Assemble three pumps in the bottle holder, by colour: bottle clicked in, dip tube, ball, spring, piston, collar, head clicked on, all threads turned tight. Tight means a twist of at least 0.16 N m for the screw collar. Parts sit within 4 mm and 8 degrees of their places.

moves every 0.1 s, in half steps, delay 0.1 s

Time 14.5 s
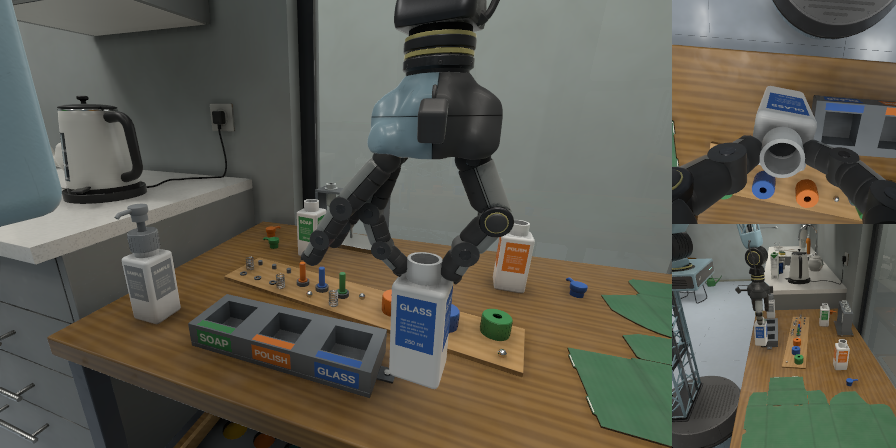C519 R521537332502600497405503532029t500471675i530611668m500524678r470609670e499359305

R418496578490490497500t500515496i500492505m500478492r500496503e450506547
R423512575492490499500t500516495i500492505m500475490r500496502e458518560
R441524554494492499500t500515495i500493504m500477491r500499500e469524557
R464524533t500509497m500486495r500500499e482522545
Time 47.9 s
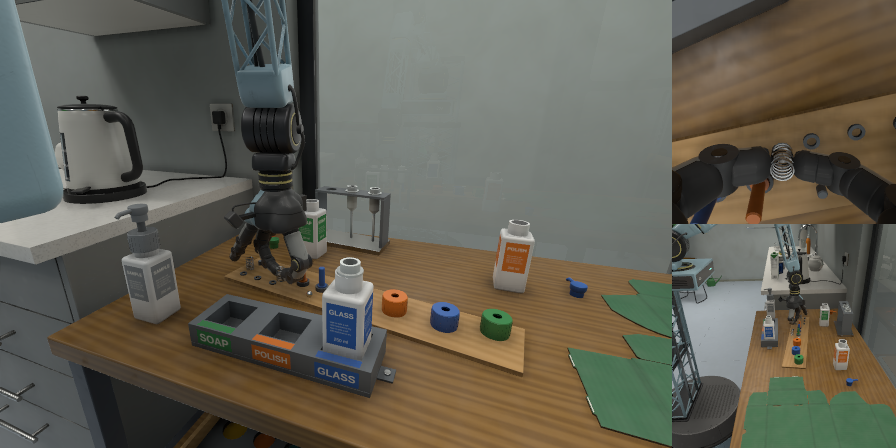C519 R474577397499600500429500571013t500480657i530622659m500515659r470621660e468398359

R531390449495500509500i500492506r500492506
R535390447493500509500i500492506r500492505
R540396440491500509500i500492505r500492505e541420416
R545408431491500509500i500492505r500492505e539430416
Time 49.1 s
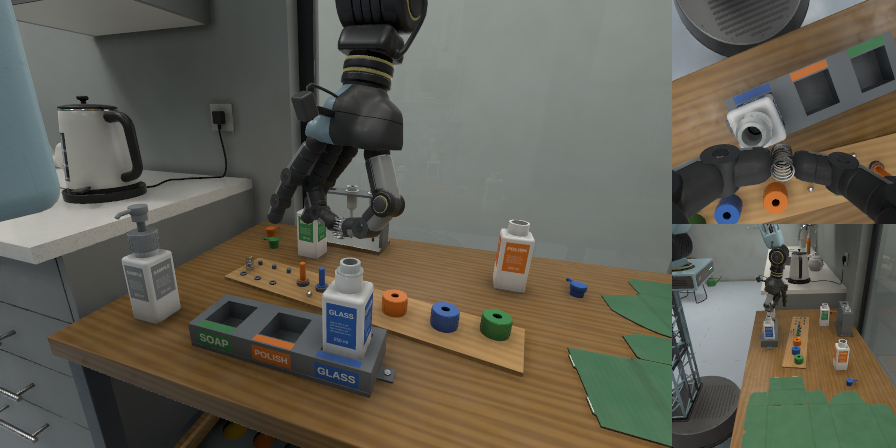C519 R503539351482598489430496571011t500480657i530598675m500515659r470596676e498365316

R505522491
hold
hold
hold
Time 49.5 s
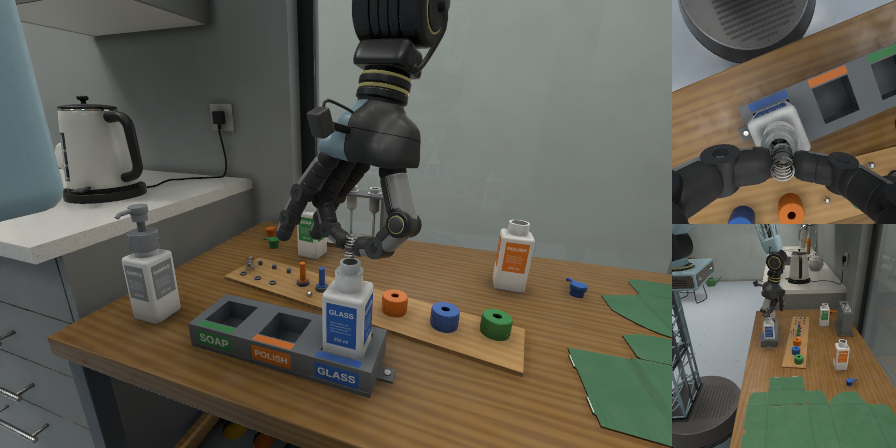C519 R505543347481597487430496571011t500480657i530596676m500515659r470595676e502367317

hold
hold
hold
R499502496
R497506494
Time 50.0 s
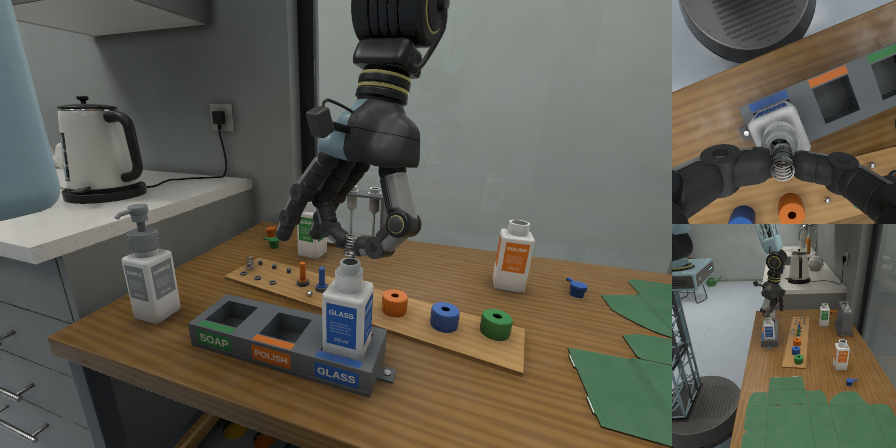C519 R505543347481597487430496571011t500480657i530596676m500515659r470595676e501367317

R497506496
R500506500
R503504504
R504506501503500495500
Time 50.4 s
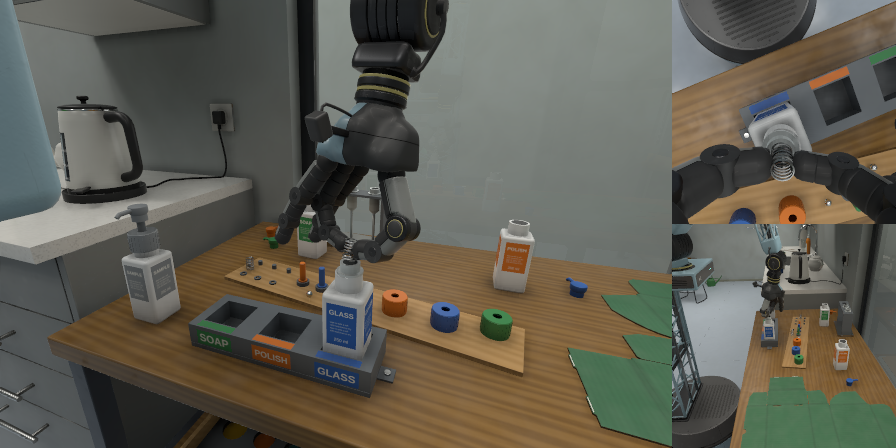C519 R505544346481597487430496571011t500480657i530596676m500515659r470595676e502368318

R502504500511500490500
R498504498516500484500
R495504497518500481500
R494506497516500484500
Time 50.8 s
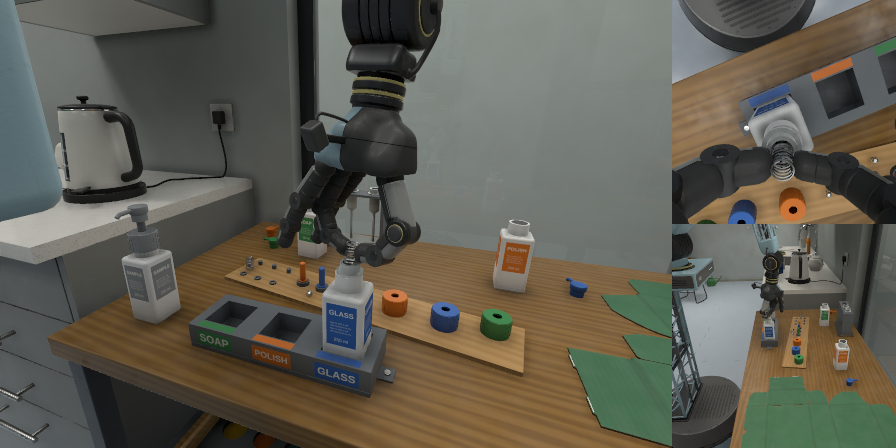C519 R505545347489599495430496571011t500480657i530596676m500515659r470595676e498366317

R495504497513500488500
R497500496509500491500
hold
R498500500
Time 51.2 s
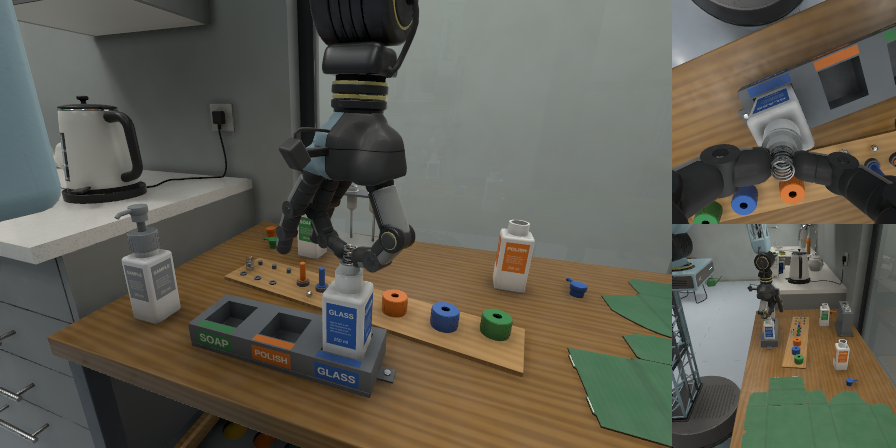C519 R505546346497600503430496571011t500480657i530596676m500515659r470595676e496365318

hold
hold
hold
Rt500505498i500499500m500492496
R500502500t500502500m500497499
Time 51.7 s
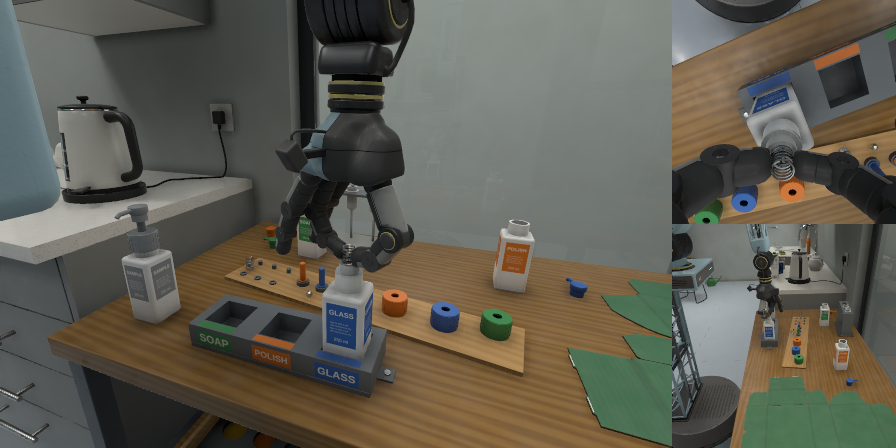C519 R505546346497600503430496571012t500480657i530596676m500515659r470595676e495364318

Rt500499500i500501500m500500501
Ri500501500m500501500
Rt500499500
Rt500499500m500501499
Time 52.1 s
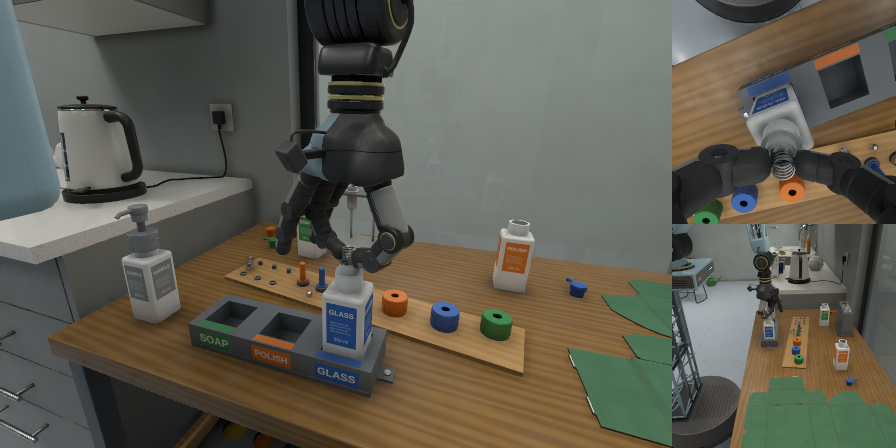C519 R505546346497600503430496571015t500479657i530596676m500517660r470595676e495365318

Rt500496500m500502499
R500496500t500494500i500509495m500506499r500510495
R500468502t500494500i500516491m500506500r500517491
R497446508500496500500t500497501i500516490m500504501r500522486
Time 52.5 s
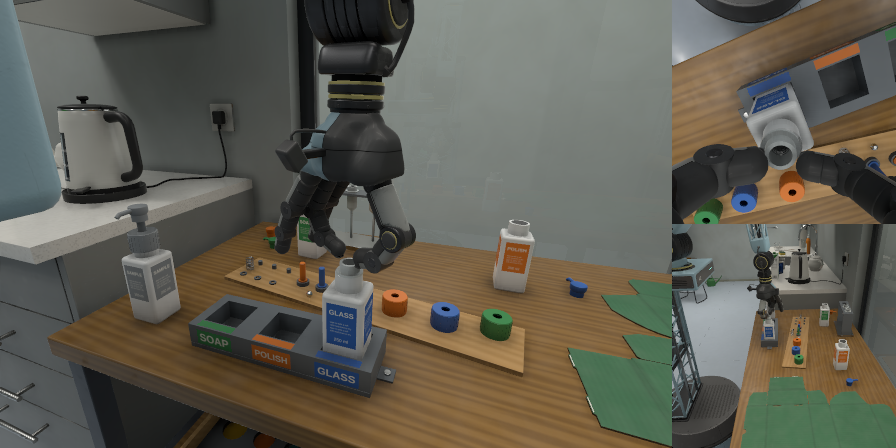C519 R505546346497600503430496571022t500475657i530601674m500520659r470601674e495364318

R490474544500474498500t500500501i500515489r500518487
R481524583500448498500i500513490r500510492
R477562610498434498500t500502500i500510492r500507494
R475568612499430496500t500501500i500506495
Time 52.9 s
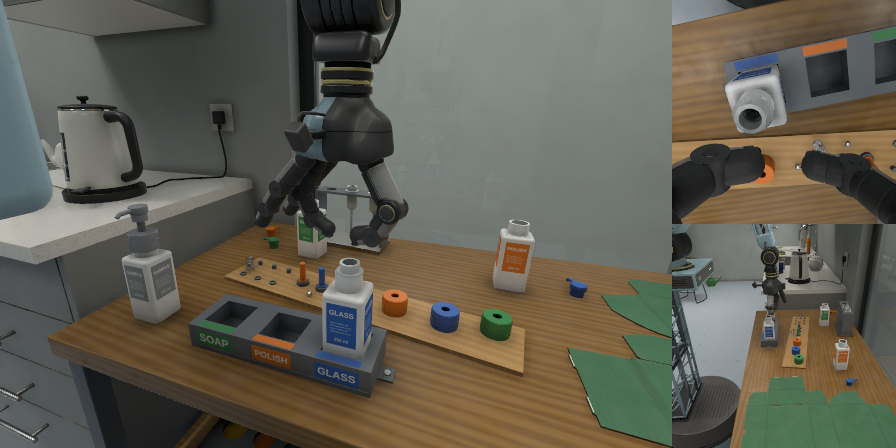C519 R502544358498600502415497552026t500474658i530620661m500523660r470621660e491363318

R475568610499430496500r500503497
R475568610499432496500
R478568606500436498500i500501499e496578575
R479560596502440498500e496572563
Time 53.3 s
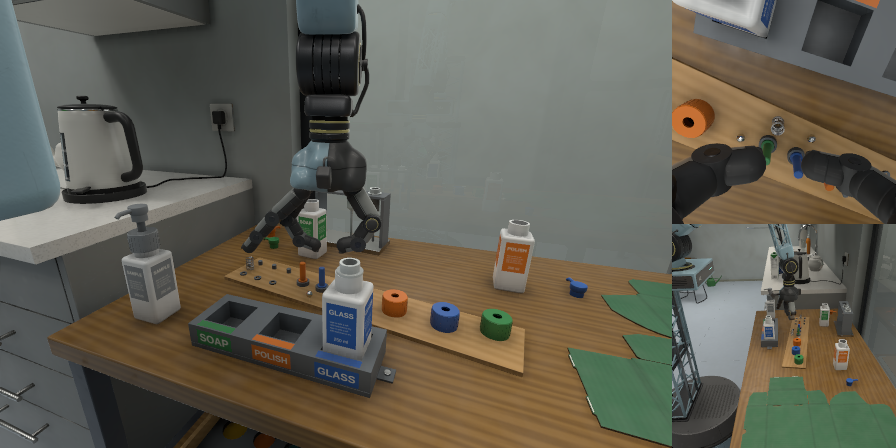C519 R497558381499600500400499505025t500474658i530624657m500523660r470624657e492379337

R482544573502454498500
R489530550502470498500
R497514525502486500500
R499504506
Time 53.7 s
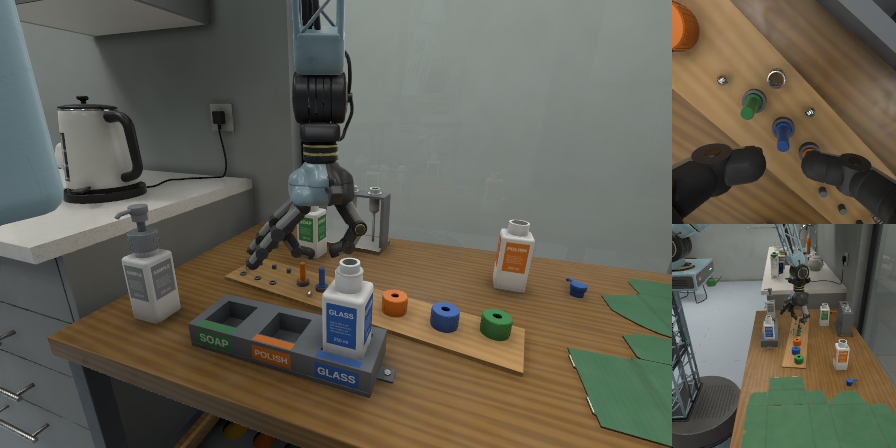C519 R494567395500600499403500475025t500474658i530625657m500523660r470624657e492391347

hold
hold
hold
hold
R498518502
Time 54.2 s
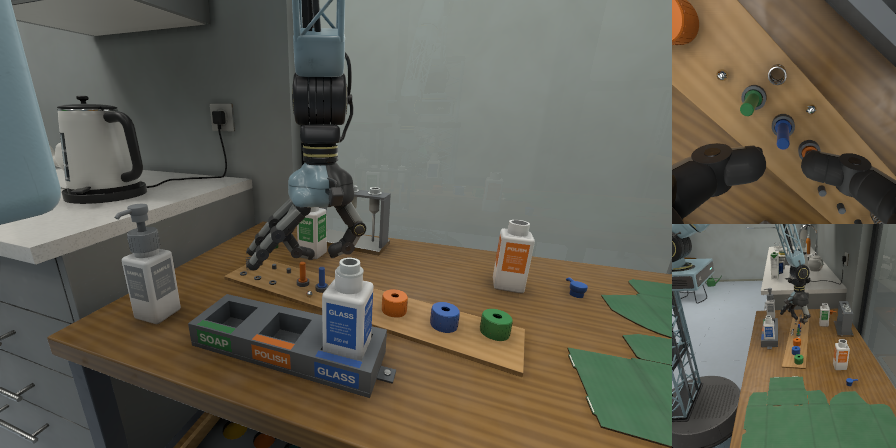C519 R494567395500600500403500475025t500474658i530625657m500523660r470624657e492392347

R498536502
R498544502
R500538502
R500528500
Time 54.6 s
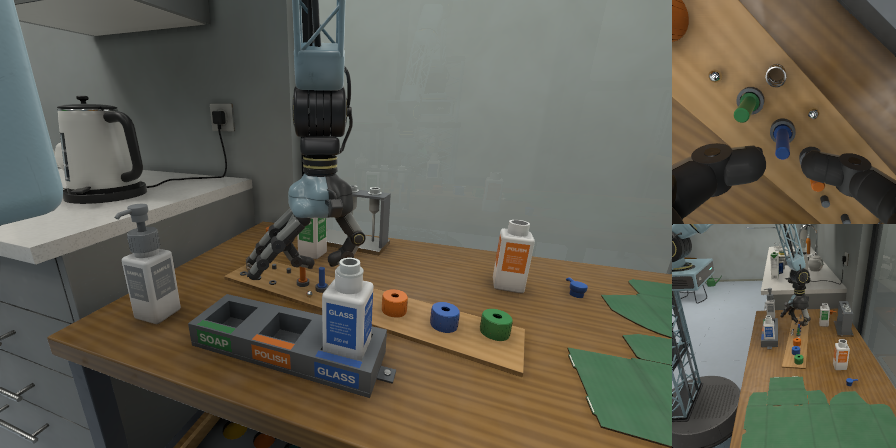C519 R494574395500600500403499475025t500474658i530625657m500523660r470624657e492398351

R500520500
R500510500
hold
hold
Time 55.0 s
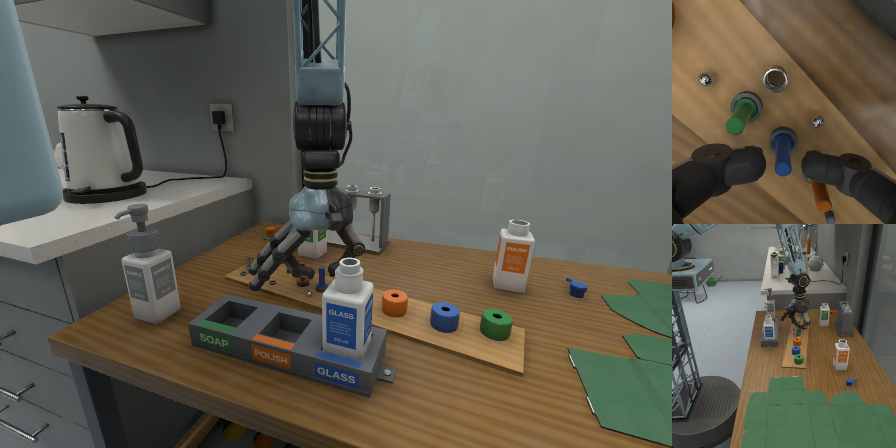C519 R494577395500600500403500475025t500474658i530625657m500523660r470624657e492400353

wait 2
R498502500t500503500m500496500
Rt500505500m500495500
R500502500m500495500
Rt500504500m500495500
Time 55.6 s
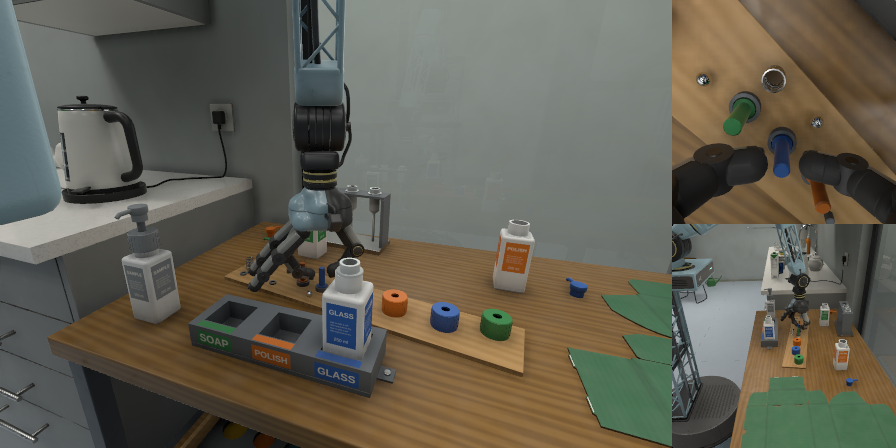C519 R493578395500600500403500475021t500477658i530625657m500520660r470624657e492400353

Rt500503500m500495500
Rt500503500m500495500
Rt500504500m500495500
R500494498t500504500m500495500
